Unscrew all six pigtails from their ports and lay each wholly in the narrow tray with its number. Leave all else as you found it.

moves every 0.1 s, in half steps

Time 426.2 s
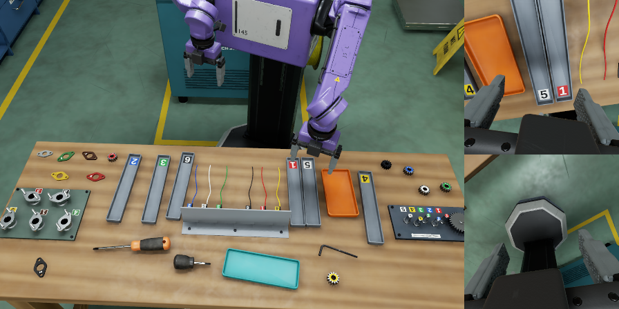C552 R475702485500600500408500540094e424615544 L551713409500600500409500540094e574609473

hold
L499502501
L493506510504500501500
L482516524510500501500e510506490
L468528544517500503500e520512480
L454538564523498503500e528518472
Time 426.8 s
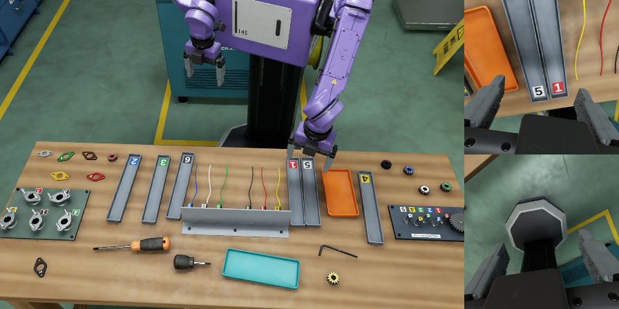C552 R475702485500600500408500540094e424615544 L548716413499600505408497540094e574610472

L441542582527498504500e537526463
L428540598531500506500e545532457
L421532613534502506500e555542450
L417520623535504507500e563550447
L419504628534508508500e572560445
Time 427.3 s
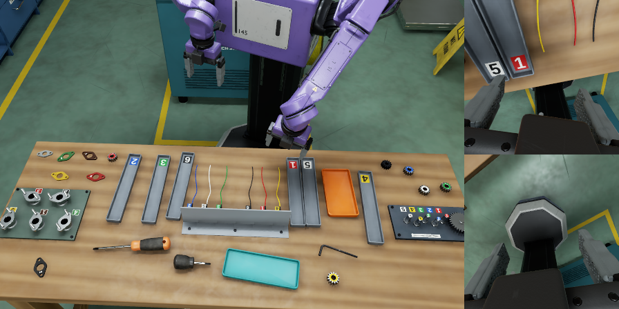C552 R475702485500600500408500540094e423615544 L534722433496596526409486539094e583616464

L426484623531514511500e579570446
L435466613526522514500e585580449
L449448596520528517500e590590454
L468436572509530520500e596598463
L486426545499530524500e600602473
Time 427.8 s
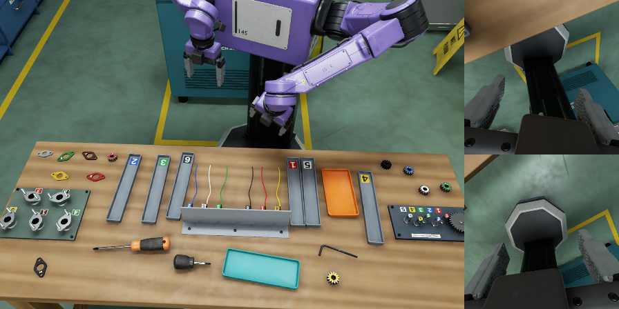C552 R475702485500600500408500540094e423615544 L522715453493591540418472550094e598630455

L507420516486526526500e603602487
L525416486475518526500e606600501
L545418457466508523500e603596515
L562420435459496519500e599588528
L577424419453486516500e595578541
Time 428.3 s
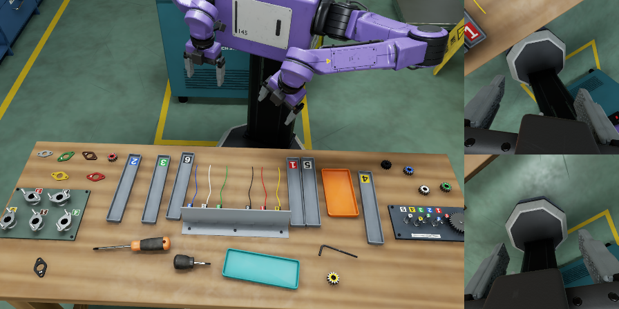C552 R475702485500600500408500540094e423615544 L529699448481595524428471562094e618649455

L592426411451478510500e589568549
L604428409449472506500e581558555
L613432412449468500500e574546559
L616438420452464497500e562536559
L611444433456464496500e555530558
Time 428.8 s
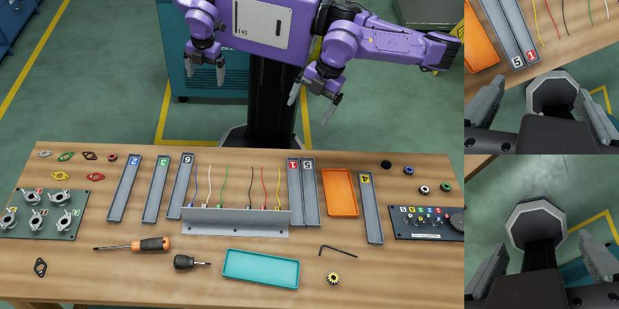C552 R475702485500600500408500540094e423615544 L549686432477597487417488554094e634660465

L602450446463468494500e545524551
L586456459469472494500
L568466471476478493500
L547478481
L527488490490492496500
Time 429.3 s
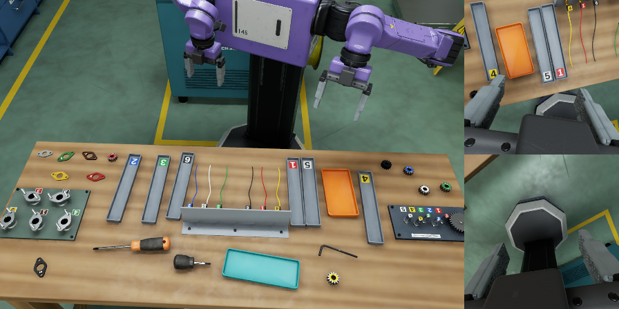C552 R475702485500600500408500540094e423615544 L563679425484593467409499541094e641664474

hold
L504498499499498499500
hold
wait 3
R501498496500498503500e499504493
R504496487499496507500e496512479
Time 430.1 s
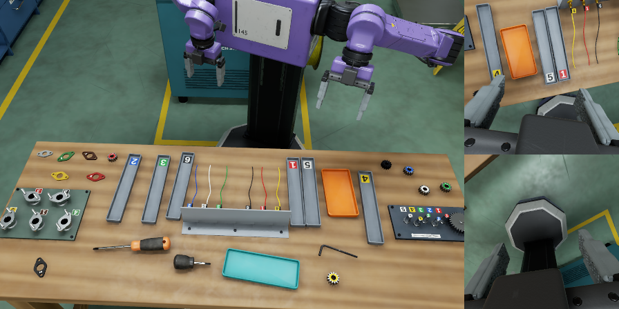C552 R475702485500600500408500540094e423615543 L564678425485593466408500540094e642664474

R506492475497492511500e491524460
R510488459494490517500e488538443
R511480441490488521500e486554427
R515470422483490523500e486570415
R517460407475494520500e484584411
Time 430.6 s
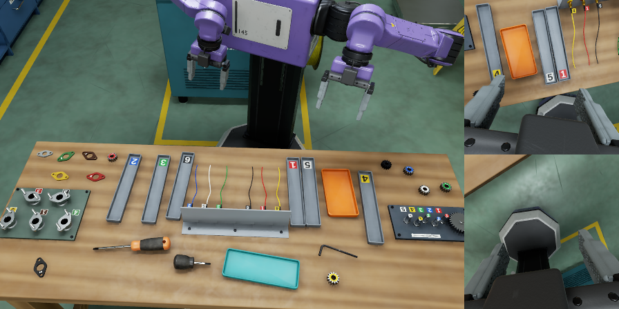C552 R477699477489599496407491534094e422622533 L564678425485593466408500540094e641664474

R512450394468502516500e484596414
R505444387463510511500e486604418
R494442387463518506500e488610427
R481444394465524502500e490608439
R471452410467528499500e493600453
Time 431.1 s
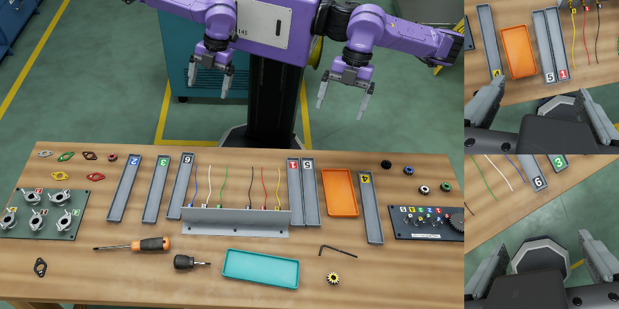C552 R478689456480595476409492542094e419641517 L564678424485593466408500540094e642664474

R466462427472526497500e494586466
R469474446477522497500e497564477
R477484466e499540487
hold
R496496493497504500500
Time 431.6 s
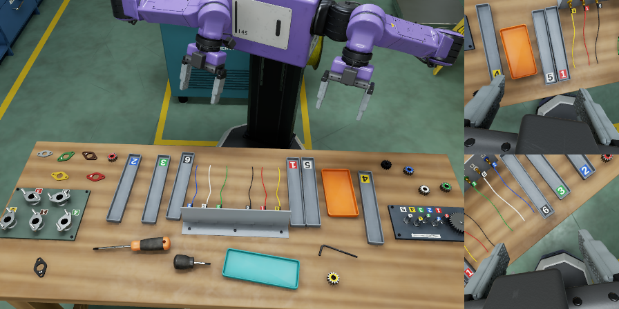C552 R473684446478592466416500554094e419653513 L564678424485593466408500540094e641664474

hold
hold
hold
hold
B503500494
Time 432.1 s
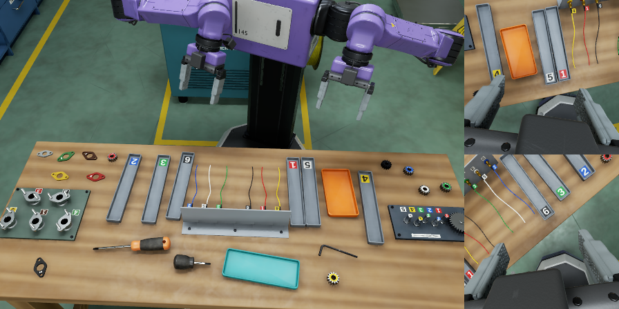C552 R472683446478591466416500555094e419653513 L564678424485593466409500540094e641664474

B509500481
R497502500 L496500499 B517499466
B524499452
R492504497 L490502496 B530498442
B534498433
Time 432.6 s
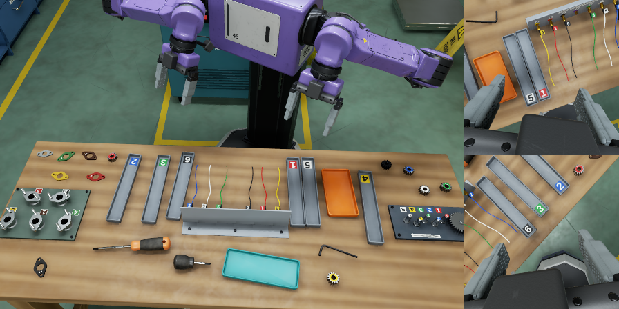C552 R451683447473591470426500567094e410653519 L538678411480593469416500554094e625664452

R496500501 B537498427
B539497425
L497500500 B539497424
B537498428
L499498501 B534498435
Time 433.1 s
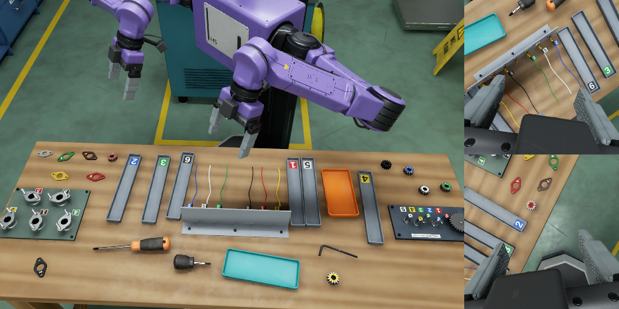C552 R414684455466592478446500584094e394653537 L489679397473593475433500574094e584664414

B529498442
B523499453
B516499469
R506496500 L506498500 B509499483
B503500496
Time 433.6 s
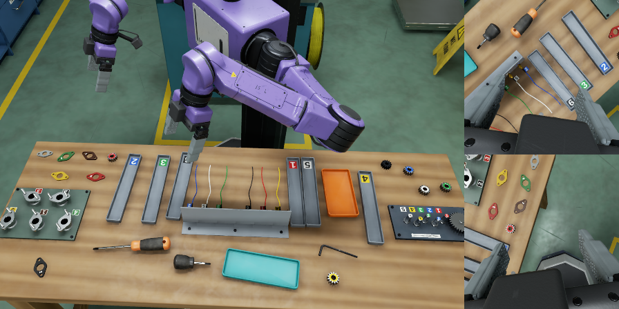C552 R398684462464592483457500590094e388653548 L465679396470593479443500582094e557664398

R507496499 L508498500 B500500508
B500500518
B500500527
R500502497 B500500536
L501500499 B500500545
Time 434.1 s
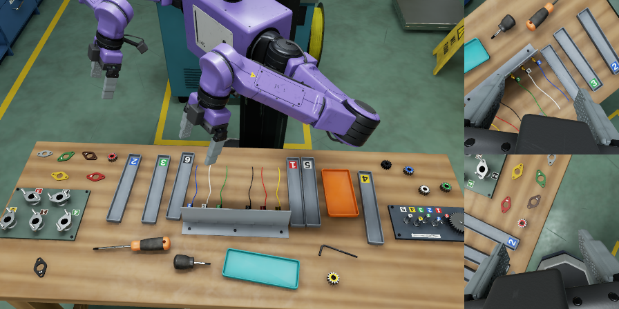C552 R405683453465591479449500586094e387653539 L477678393471593476436500577094e567664402

B500500553
L506500500 B500500561
R501500499 B500500567
B500500572
R501500499500498500500 B500500577
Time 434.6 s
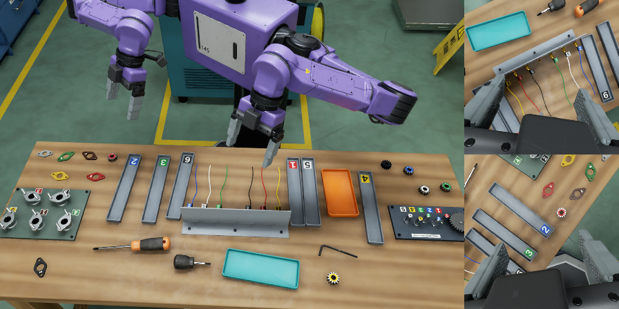C552 R424683431471591472431500572094e387653512 L509678390478593470420500560094e593664419

B500500581
B500500583
B500500584
B500500585
B500500585
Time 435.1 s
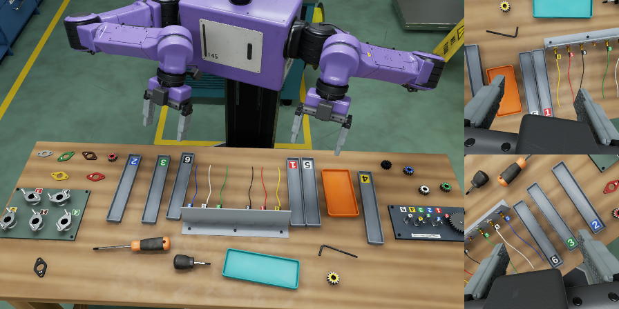C552 R456684411481591464412500547094e396653477 L549678397488593465406500533094e620664449

B500500583
B500500580
B500500576
B500500572
B500500566
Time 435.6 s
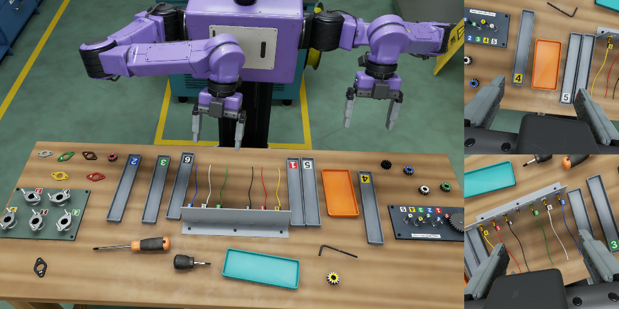C552 R490683401491591460402500521094e414653447 L583678414498593463400500506094e637664485

B500500559
B500500551
B500500543
R497500500 B500500534
L499500499 B500500525
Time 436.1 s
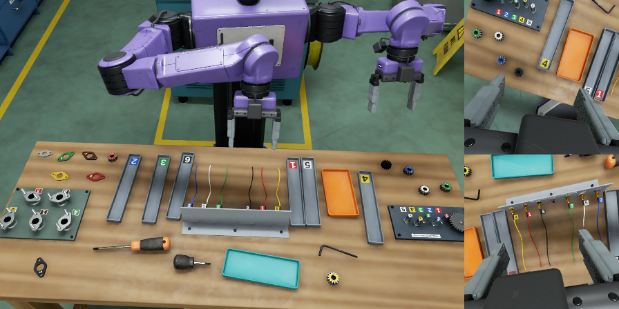C552 R510683401498591460400500505094e429653432 L600678428504593463401500490094e642664508

L497500497 B500500516
R496500499500502500500
hold
hold
hold
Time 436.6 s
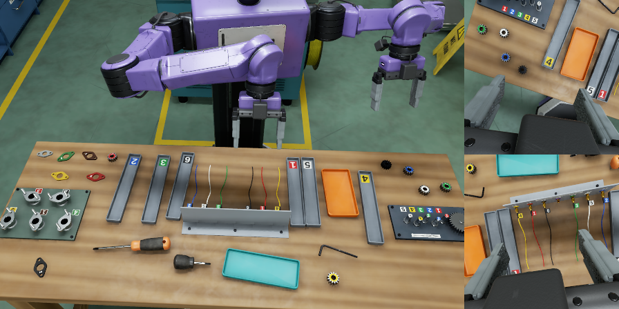C552 R512683400498591460400500504094e431653430 L601678429505593463401500488094e642664512

hold
hold
R500504500 L500504500
R500514500e500514500 L500514500e500514500
R500532500e500532500 L500532500e500532500
R500550500e500550500 L500550500e500548500
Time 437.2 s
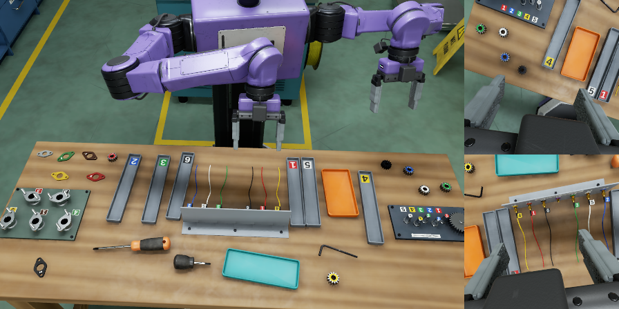C552 R511686400498591459400500504094e431655430 L601681429505593463401500488094e642665512

R500566500e499562499 L500566500e501558504
R500566500e499562499 L500566500e501558504
R500560500e499556499 L499560501e500556503
R499554501e500552500 L499554501e500552500
R499550501e499550501 L500550500e500550500
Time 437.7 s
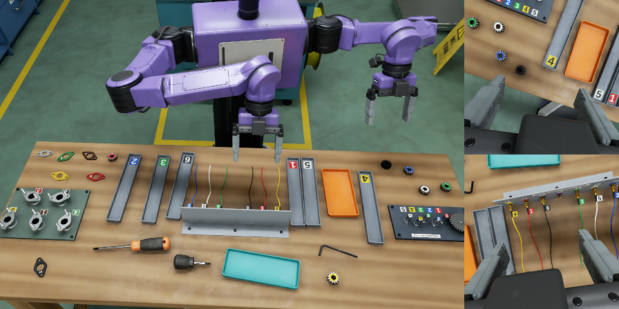C552 R512698400498591460400500504094e431666430 L601693429505593463401500488094e642676512

R500552500e500552500 L500552500e500552500
R500552500e500552500 L500552500e500552500
R500550500e500552500 L500552500e500552500
R500542500e501548501 L500542500e499550496
R500528500e501536501 L500528500e499540493
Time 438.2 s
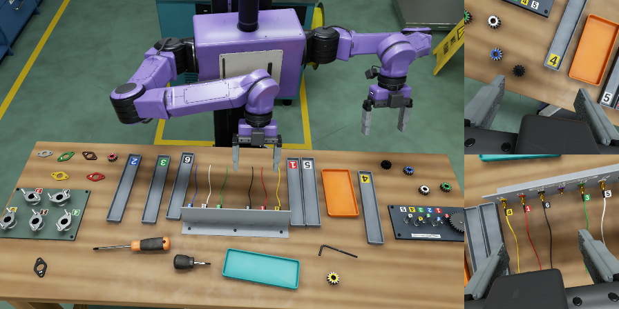C552 R512708400498591460400500504094e431676430 L601703429505593463401500488094e642686512

hold
hold
hold
hold
R499506493497500500460 L500500500
R496514482492500500460
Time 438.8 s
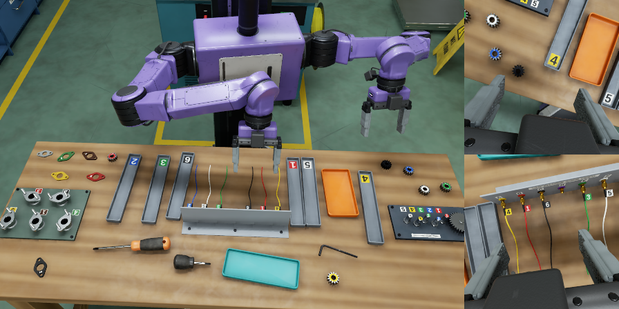C552 R512708400498591459400500504094e431678430 L601704429505593463401500488094e642689512

R490528462482500501460
R486540443472500500460
R484554431465500502467e483564494
R486564427463500500500e482574496
R490574434469500500500e486576497
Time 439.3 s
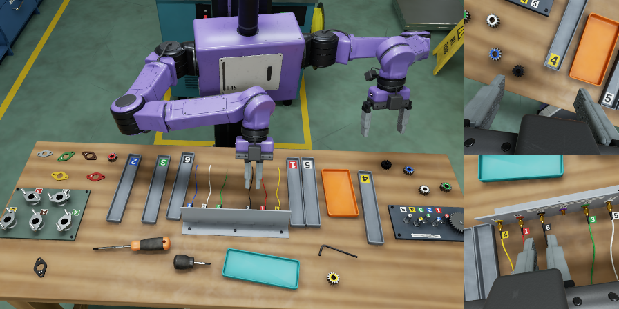C552 R509716390498583445400500504017e429687429 L601703429505593463401500488094e642689512

R493576445477498500500e489570500 Le499500499
R496572459486498500500e493558501
R497564472e492546503
R497548483494500500500e499530501
R499534490e499522501
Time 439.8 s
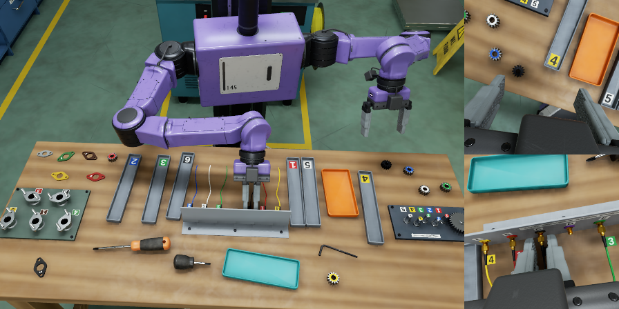C552 R508729382498577437400500503017e427697429 L601704429505593463401500488094e642689512

R499520496
hold
R500504500
hold
hold
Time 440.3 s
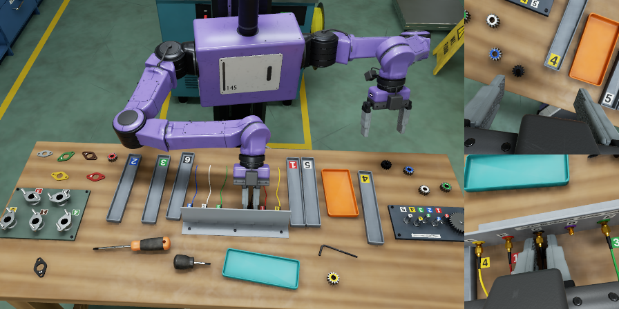C552 R508732381498577436400500504017e427699430 L601704429505593463401500488094e642689512

hold
hold
hold
R500500500500500500483
R500500500500500506500
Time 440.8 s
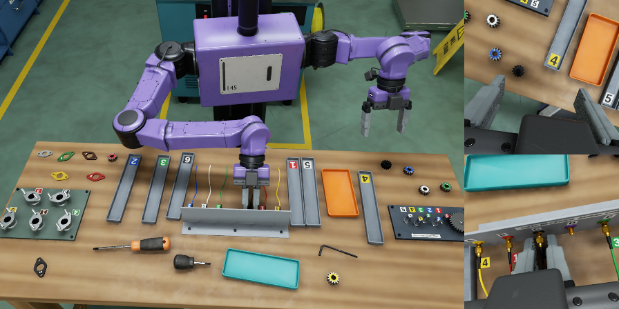C552 R508732381498577436400500503013e427699430 L601704429505593463401500488094e642689512

R500498500502498530500
R497496500502498561500e579458480
R496496501505498600500
R496496501505498629500e675394494
R496494501505498632500e688380515
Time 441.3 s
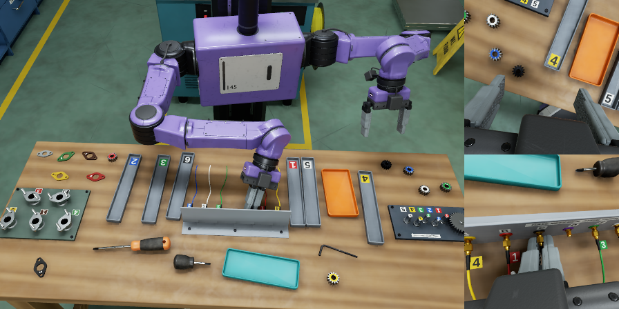C552 R507732382465570438409458504008e443689427 L601703429505593463401500488094e642688512

R497494500505496617500e676392536
R499494499505496586500e635424540
R501496499502496555510e592452535
R504498499501498518507 L501500499
R506500497500498483500
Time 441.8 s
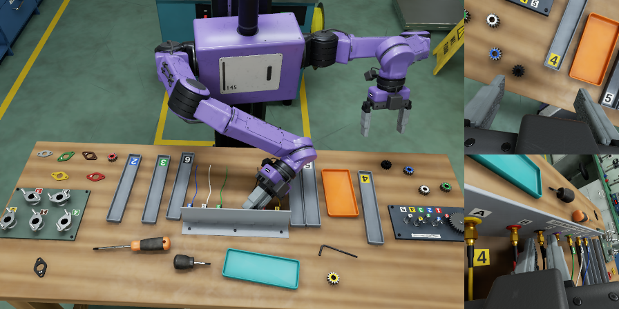C552 R506731382433541438446416502016e468674433 L601704429505593463401500488094e642689512

R507504499498498436500e418490483
R510502499497498395500e354504474
R513498499495500363500e300526477
R511498500497500344500e269552494
R510496499494500336500e258580519 L497500500
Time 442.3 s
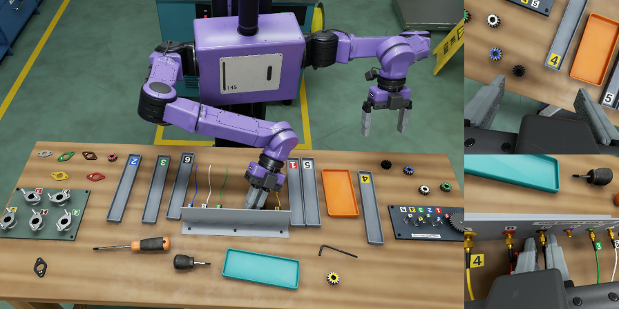C552 R508732382463568437411454503015e443675429 L602704429504593463401500488094e642689512

R508494497494502333500e260604549
R508490497492502335500e283620574
R507488499492500340500
R506488503492498369500
R504490504494496404500
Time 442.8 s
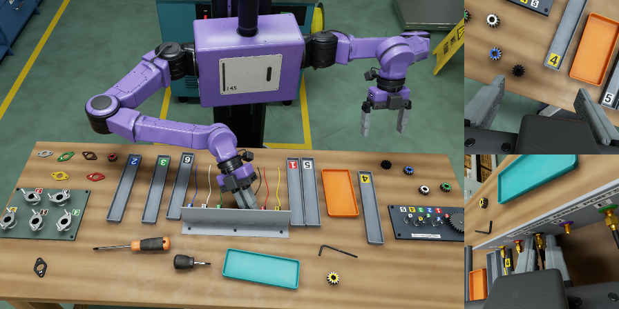C552 R510732381545560434423563504015e405696440 L601704429505593463401500488094e642690512

R503494506496496439500
R503498503497498469485
R499500501500498503500
R497500500502500538500
R493504499505500583500e568432446 Le500498500
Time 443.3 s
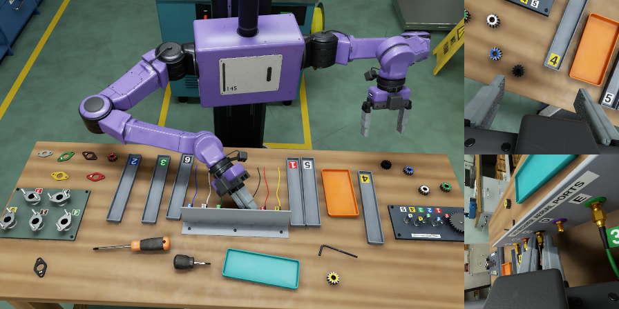C552 R510731381557549434436577502009e400700444 L601704429505593463401500488094e642690511

R490504499503500622500
R489502500505498648500e664386414
R489500500505496663500e703382426
R489498500505494665500e727392450
R490496499506494667500e742414478
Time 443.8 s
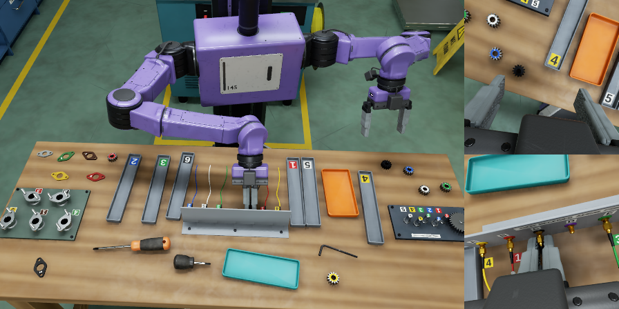C552 R508732382493577437400496505009e429680430 L601704429505593463401500488094e642689512

R490496499505494663500e736446503
R492494497506494653500e718478522
R494494497505494617500e660498526
R497496497505496575510
R501498496503496525507
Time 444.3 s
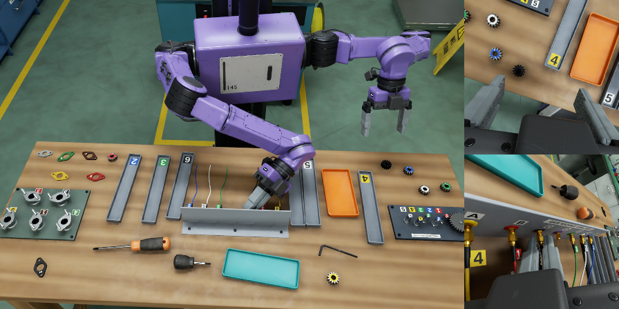C552 R506731382434544438443418503015e467673433 L601704429505593463401500488094e642689512

R506500497500496486500
R508506500498496439500e415500481
R511506500497498398500e354508474
R511502500497500364500e300530477
R508498500495500346500e269554494 L499498501
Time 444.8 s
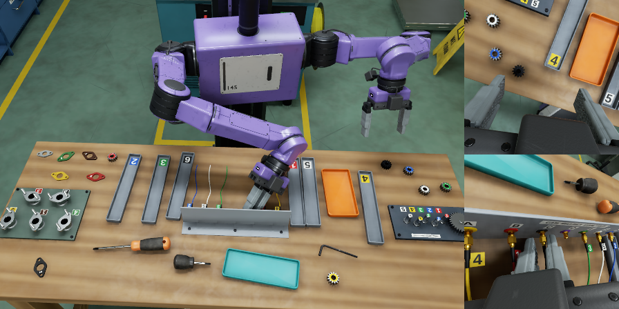C552 R508732382450560437422438502016e452674430 L601704429504593463401500488094e642689512

R510496499494500336500
R508492497494500333500e265602549
R508490497492500335500e283622574 L500500500
R506490500492500343500e318626593
R504492501494500370500
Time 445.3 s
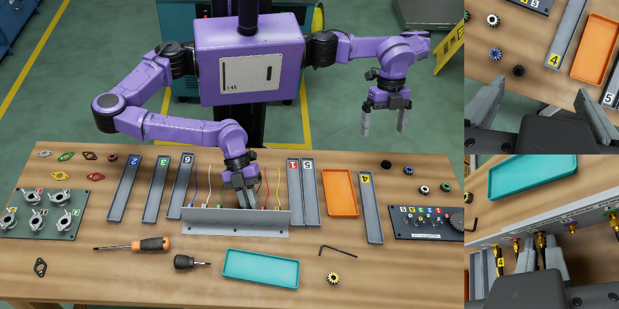C552 R510732381534567435413548504015e410692437 L601704429505593463401500488094e642689512

R504494504494498404500
R504496504497496441500
R503498503498498470485
R499502501500498503500
R496502501500500537500
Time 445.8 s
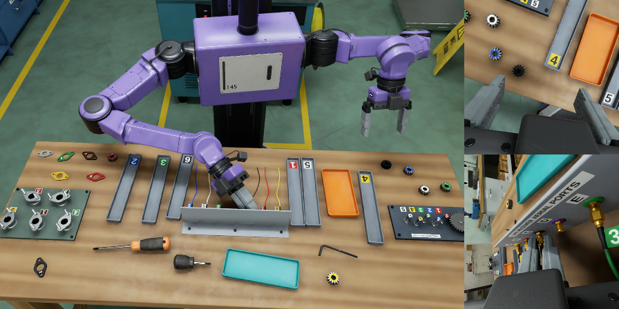C552 R510731381559546434440580502009e399702446 L601704429505593463401500488094e642689512

R494504500502500581500
R492504500505500617500e614406422
R490504501506498644500
R490502501505496657500e692386426
R489500500506494661500e716398447
